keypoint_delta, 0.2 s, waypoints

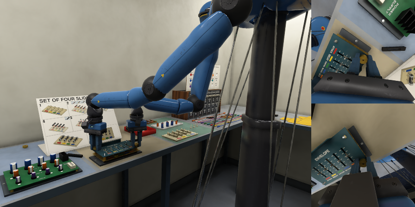R -90 356 945, 0 100 0, 93 0 36, 22. L -276 356 887, 1 100 0, -93 0 38, 22. Base. Camera 408, 0 15 99, 100 -2 0

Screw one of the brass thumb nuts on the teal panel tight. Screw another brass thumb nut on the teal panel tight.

R500499500491501497508501503 L499500500493501502506501497
